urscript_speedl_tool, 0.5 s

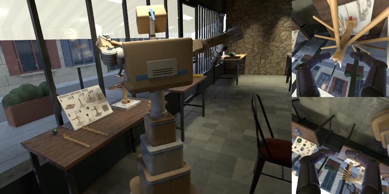R 541 245 1556, -30 84 46, -36 34 -87, 23, tips 0 -20 130, 0 19 130. L -224 242 1682, -9 82 56, -71 34 -61, 46, tips 0 32 130, 0 -31 131. Base. Camera 582, -2 28 96, 100 8 0

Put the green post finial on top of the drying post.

speedl(in_tool([-0.001, 0.000, 0.000, 0.00, 0.00, 0.00]), a=5) # right
rq_move(209) # right
set_thumb([0.000, 0.000, 0.000]) # right
set_index([0.000, 0.000, 0.000]) # right
speedl(in_tool([0.035, 0.201, -0.109, -0.23, 0.05, -0.04]), a=5) # left
rq_move(159) # left
set_thumb([0.000, 0.000, 0.000]) # left
set_index([0.000, 0.000, 0.000]) # left
set_base([0.000, 0.000, 0.000])
